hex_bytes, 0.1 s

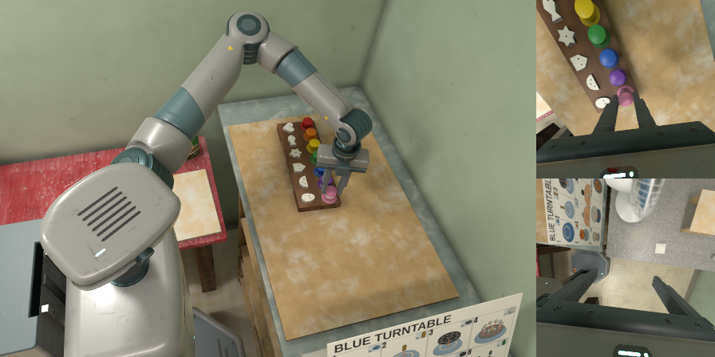R 218 548 -144, 0 100 0, 24 0 -97, 128. L 244 949 661, 0 100 0, 100 0 -8, 34. Base. Camera 1888, 5 81 59, 100 -6 0

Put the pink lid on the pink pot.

800800800800800800000800801820800800800C6B800800800
